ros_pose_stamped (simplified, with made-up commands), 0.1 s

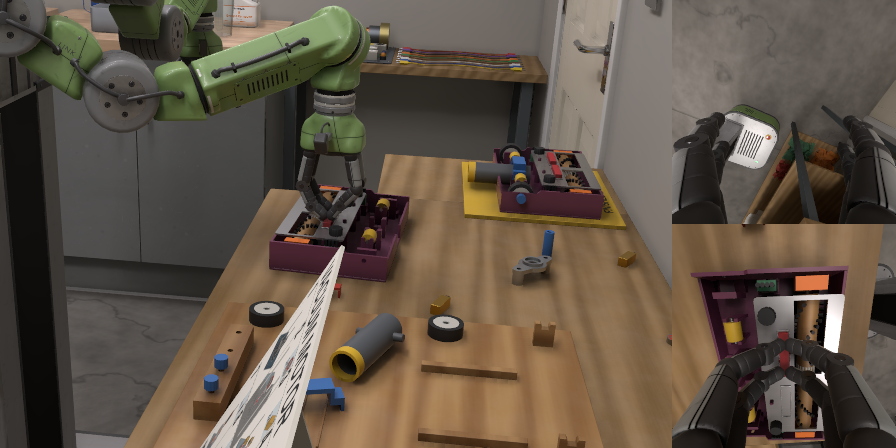R 431 -41 68, 1 0 -100, -100 9 -1, 0, tips 18 -5 145, 18 8 145, -18 8 145, -18 -8 145. L 89 529 85, 0 0 -100, 92 39 0, 126, tips 18 74 147, 18 -74 147, -18 -74 147, -18 74 147. Base. Camera 558 -1329 524, -9 93 -35, 99 11 4
right_pose: {position: {x: 0.4312, y: -0.0412, z: 0.0679}, orientation: {x: -0.676, y: 0.737, z: -0.001, w: 0.004}}
right_gripper: {position: 0.0000}
right_thumb: {thumb_x: 0.0185, thumb_y: -0.0053, thumb_z: 0.1448}
right_index: {index_x: 0.0184, index_y: 0.0080, index_z: 0.1452}
right_middle: {middle_x: -0.0184, middle_y: 0.0084, middle_z: 0.1451}
right_ring: {ring_x: -0.0184, ring_y: -0.0075, ring_z: 0.1454}
left_pose: {position: {x: 0.0892, y: 0.5291, z: 0.0851}, orientation: {x: -0.551, y: -0.835, z: -0.001, w: 0.001}}
left_gripper: {position: 0.1261}
left_thumb: {thumb_x: 0.0184, thumb_y: 0.0740, thumb_z: 0.1466}
left_index: {index_x: 0.0184, index_y: -0.0741, index_z: 0.1465}
left_middle: {middle_x: -0.0184, middle_y: -0.0741, middle_z: 0.1465}
left_ring: {ring_x: -0.0184, ring_y: 0.0741, ring_z: 0.1465}
base: {forward: 0.0000, left: 0.0000, turn_left: 0.000}

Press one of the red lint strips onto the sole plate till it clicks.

right_pose: {position: {x: 0.4296, y: -0.0417, z: 0.0525}, orientation: {x: -0.676, y: 0.737, z: 0.000, w: 0.001}}
right_thumb: {thumb_x: 0.0185, thumb_y: 0.0025, thumb_z: 0.1407}
right_index: {index_x: 0.0184, index_y: -0.0070, index_z: 0.1378}
right_middle: {middle_x: -0.0184, middle_y: -0.0055, middle_z: 0.1378}
right_ring: {ring_x: -0.0184, ring_y: 0.0084, ring_z: 0.1374}
left_pose: {position: {x: 0.0886, y: 0.5290, z: 0.0846}, orientation: {x: -0.551, y: -0.835, z: -0.001, w: 0.001}}
base: {forward: 0.0000, left: 0.0001, turn_left: 0.000}
